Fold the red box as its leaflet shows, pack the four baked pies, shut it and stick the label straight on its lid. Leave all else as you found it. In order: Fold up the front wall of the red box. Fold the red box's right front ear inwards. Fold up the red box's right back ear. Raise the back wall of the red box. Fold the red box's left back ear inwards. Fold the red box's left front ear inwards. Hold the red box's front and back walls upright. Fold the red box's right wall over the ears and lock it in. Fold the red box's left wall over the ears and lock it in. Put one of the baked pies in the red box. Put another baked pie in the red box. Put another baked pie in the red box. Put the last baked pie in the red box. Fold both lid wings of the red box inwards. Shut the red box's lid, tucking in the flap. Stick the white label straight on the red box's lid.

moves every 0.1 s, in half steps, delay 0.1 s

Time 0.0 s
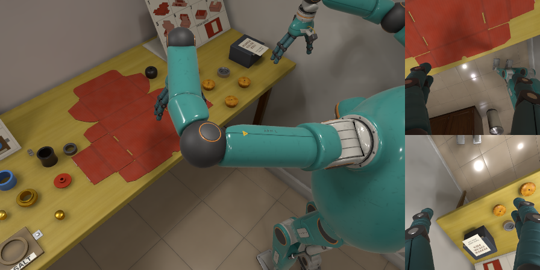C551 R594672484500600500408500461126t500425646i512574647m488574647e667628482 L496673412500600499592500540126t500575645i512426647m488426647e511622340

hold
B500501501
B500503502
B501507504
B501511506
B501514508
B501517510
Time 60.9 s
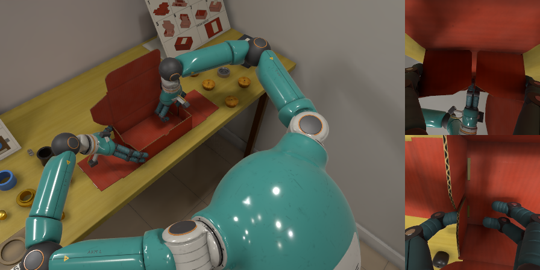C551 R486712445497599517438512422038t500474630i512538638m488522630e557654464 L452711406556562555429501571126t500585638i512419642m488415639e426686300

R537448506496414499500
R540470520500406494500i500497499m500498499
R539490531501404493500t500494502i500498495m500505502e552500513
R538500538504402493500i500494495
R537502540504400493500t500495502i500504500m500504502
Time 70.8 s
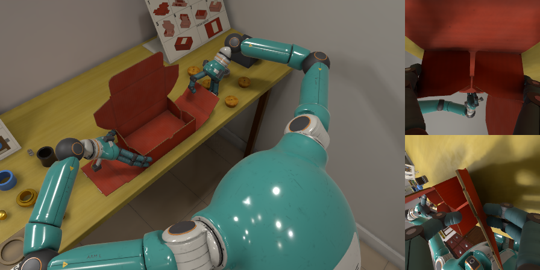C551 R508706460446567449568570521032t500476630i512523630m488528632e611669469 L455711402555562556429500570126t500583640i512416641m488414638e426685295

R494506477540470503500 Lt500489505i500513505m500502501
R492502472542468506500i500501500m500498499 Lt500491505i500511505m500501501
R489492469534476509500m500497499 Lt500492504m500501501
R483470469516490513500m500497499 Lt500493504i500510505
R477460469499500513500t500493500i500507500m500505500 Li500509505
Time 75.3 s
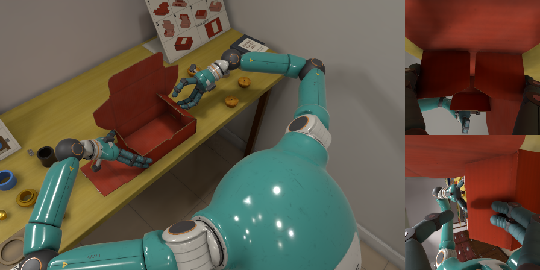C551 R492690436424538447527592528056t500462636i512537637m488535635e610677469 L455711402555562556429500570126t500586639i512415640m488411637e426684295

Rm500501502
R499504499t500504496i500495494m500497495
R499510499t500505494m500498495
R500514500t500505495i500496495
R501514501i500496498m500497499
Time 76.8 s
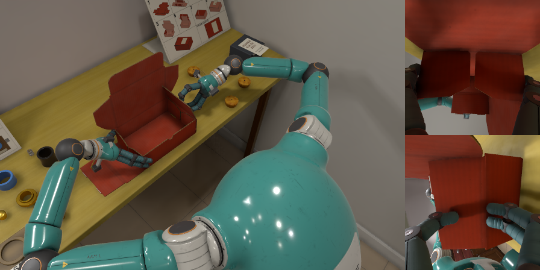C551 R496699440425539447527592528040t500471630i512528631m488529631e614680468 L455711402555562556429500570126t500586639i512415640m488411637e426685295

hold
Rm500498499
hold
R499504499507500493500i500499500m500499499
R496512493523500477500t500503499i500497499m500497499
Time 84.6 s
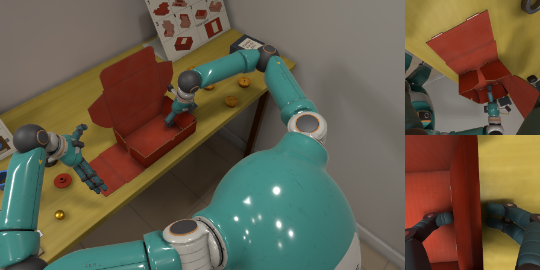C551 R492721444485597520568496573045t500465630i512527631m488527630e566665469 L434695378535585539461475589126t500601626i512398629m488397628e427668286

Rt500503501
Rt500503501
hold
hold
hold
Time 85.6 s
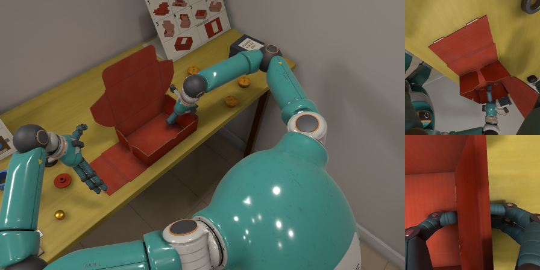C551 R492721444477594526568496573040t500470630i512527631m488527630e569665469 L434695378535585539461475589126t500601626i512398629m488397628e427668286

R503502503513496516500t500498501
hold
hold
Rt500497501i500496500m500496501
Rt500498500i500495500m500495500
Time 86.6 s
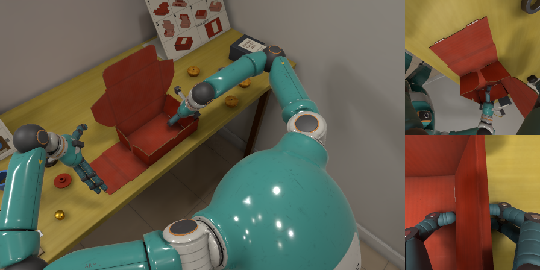C551 R492721445465587534566497575036t500467630i512520631m488520630e572666470 L434695378535585539461475589126t500601626i512398629m488397628e427668286

Ri500495500m500495500
Ri500499500m500501500
Rt500503500i500499499m500499499
Rt500506499i500497498m500498499
Rt500507498i500495497m500495498
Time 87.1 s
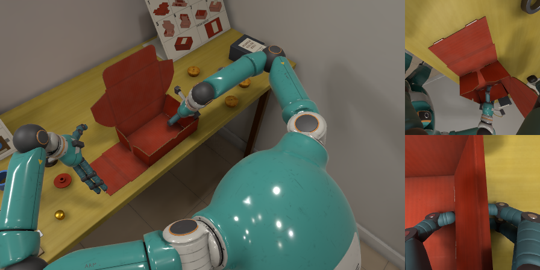C551 R492721445466587534566497575033t500467630i512518631m488518630e572666470 L434695378535585539461475589126t500601626i512398629m488397628e427668286

hold
hold
R500502500t500507498i500492498m500492498
Rm500492498
R501502501t500506498i500492498m500492498
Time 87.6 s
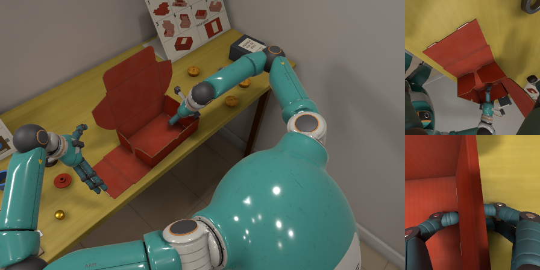C551 R492721445466588534566497575023t500474629i512513629m488514630e572666470 L434695378535585539461475589126t500601626i512398629m488397628e427668286

Rt500506498i500493499m500492498
Rt500507498m500492498
Rt500507498i500494499
Rt500507498i500494498m500493498
hold
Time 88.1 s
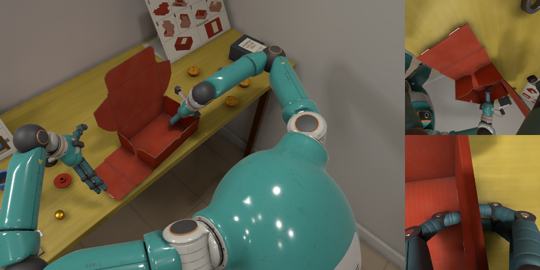C551 R493721445466588534566496575017t500475629i512509630m488510630e572666470 L434695378535585539461475589126t500601626i512398629m488397628e427668286

Rt500507497m500493497
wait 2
R499504501493500501500t500512495i500491495m500489495
R499504501487500501500t500518490i500486491m500484491
R497502500486498503500t500519489i500485491m500483490
R499502499484498504500t500520488i500484491m500482490
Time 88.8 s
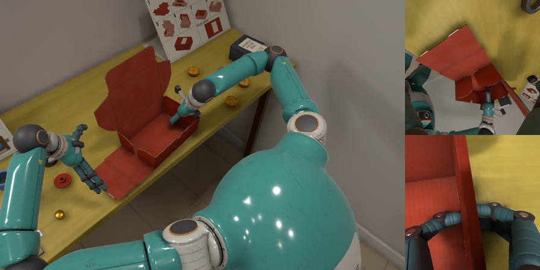C551 R493721445466589530566500575014t500477630i512508630m488509630e574666471 L434695378535585539461475589126t500601626i512398629m488397628e427668286

R500502500482500504500i500485492
R500502503482500504500i500486493m500483491
R500500503483500506500
R501498504484500507500t500519489i500488495m500485492
R501498501490504504500t500517491i500489496m500487493
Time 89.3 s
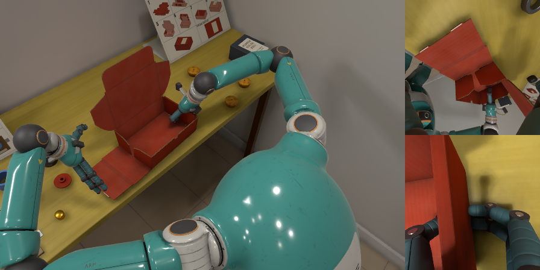C551 R493721445464592516566513574005t500481629i512502628m488504628e580667471 L434695378535585539461475589126t500601626i512398629m488397628e427668286

R501498501496510501500i500490496m500487493
R500500500499514501500i500489494m500486491
R499502499500514500500t500519488i500488493m500485490e492496500
R500502500500514500500
R500502500500512500500
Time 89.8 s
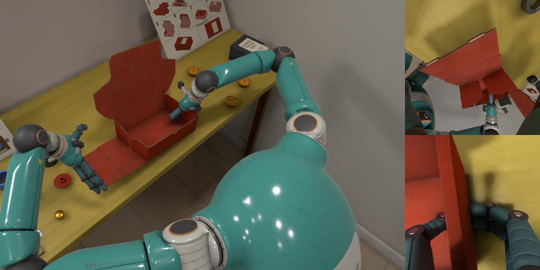C551 R493721445463592515571517568004t500482630i512502629m488503630e580667471 L434695378535585539461475589126t500601626i512398629m488397628e427668286

R500502500500508500500m500485489 L500500500
hold
hold
hold
R499502499504500499500
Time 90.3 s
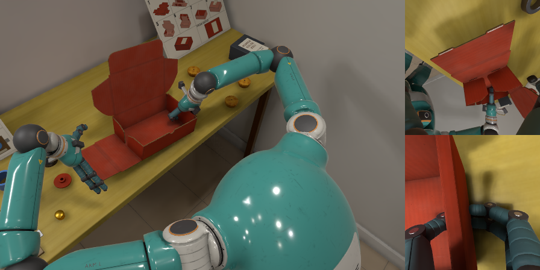C551 R493721445465592518575517563004t500482630i512502629m488503630e579667471 L434695378535585539461475589126t500601626i512398629m488397628e427668286

R499502499510500496500
R499504499513500493500
R499504499514500492500
R499504499513500493500
R499504499514500494500
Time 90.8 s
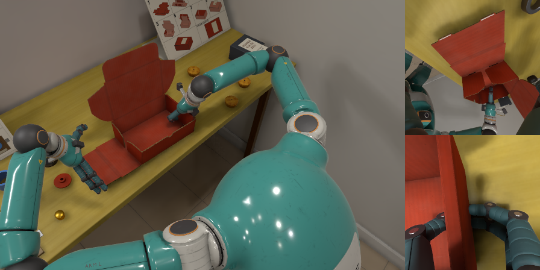C551 R493721445469591526576507565004t500482630i512502630m488503630e574666471 L434695378535585539461475589126t500601626i512398629m488397628e427668286

R500506500516500499500
R500508500514500503500
R499510501514500506500
R499512501516500507500
R497514503517500509500
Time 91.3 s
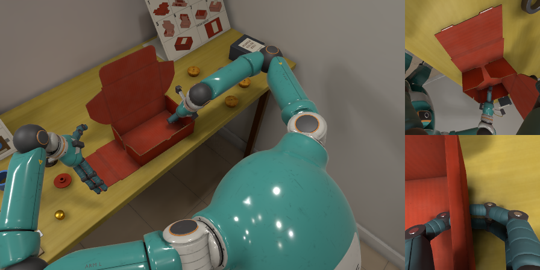C551 R493721445469587538576499565004t500482630i512502630m488503629e569666470 L434695378535585539461475589126t500601626i512398629m488397628e427668286

R497516503518500510500i500486490m500486491
R497520503521500513500
R496524504524500513500
hold
hold
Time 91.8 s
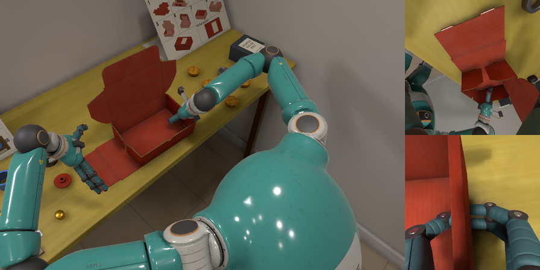C551 R492719445463582544575498566003t500482630i512502630m488503629e569666470 L434695378535585539461475589126t500601626i512398629m488397628e427668286

hold
hold
Rt500514491i500489493m500489494
R497530506t500505497i500496498m500496498
Rt500499500i500501500m500501500
Rt500498500i500502500m500502500
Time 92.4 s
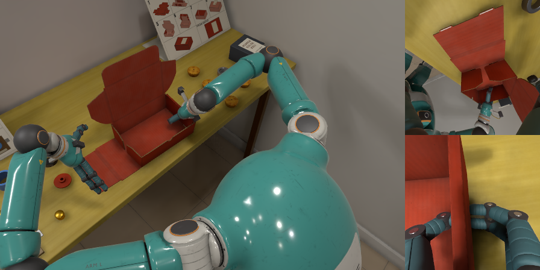C551 R492719445463582543574499567004t500481630i512502630m488503629e570666470 L434695378535585539461475589126t500601626i512398629m488397628e427668286

Rt500497500i500503500m500503500
Rt500496499i500504499m500504499
Rt500490499i500518500m500516501
Rt500485500i500518500m500519501
Rt500491501i500518500m500518501
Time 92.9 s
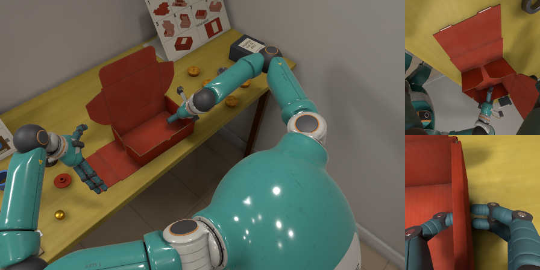C551 R491719446462581545575498566016t500475629i512509630m488509629e569667470 L434695378535585539461475589126t500601626i512398629m488397628e427668286

Rt500499501i500511500
Rt500505500
R504530499
Rt500503499
hold
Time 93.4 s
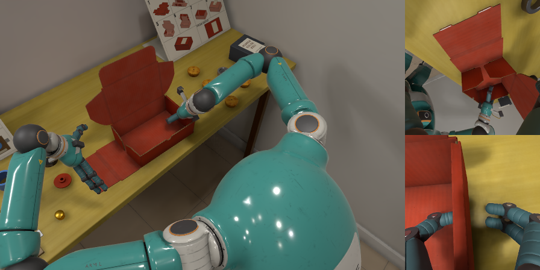C551 R491719446462581545575498566039t500470630i512527631m488527630e569667470 L434695378535585539461475589126t500601626i512398629m488397628e427668286

R504532499
hold
hold
R504534499
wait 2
R503526500511502503500
R503518500507502499500e489502497
R501510501506504497500
R499502501501502496500
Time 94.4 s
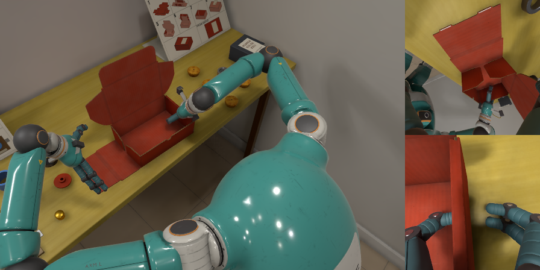C551 R492720446464583542575499566038t500472629i512527631m488527630e569666470 L434695378535585539461475589126t500601626i512398629m488397628e427668286

R496498496494498489500
R493494493487496482500
R492492491480494477500t500501500
R492492491477494477500
R496496493486496486500
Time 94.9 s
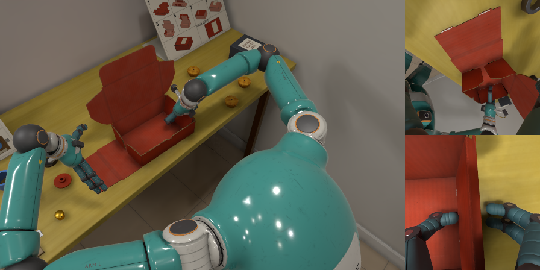C551 R491719444476592532573495568039t500471629i512527631m488527630e566664469 L434695378535585539461475589126t500601626i512398629m488397628e427668286

hold
hold
hold
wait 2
R501502501
hold
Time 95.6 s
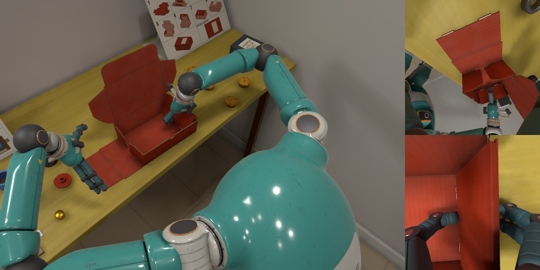C551 R491719443482595526571495570038t500472629i512527631m488527630e565663468 L434695378535585539461475589126t500601626i512398629m488397628e427668286

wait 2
Lt500499501i500501501m500502501
Lt500493507i500507506m500508507
Rt500501501 Lt500484514i500517513m500518513
Lt500477517i500524515m500524515
Lt500480513i500522512m500522512
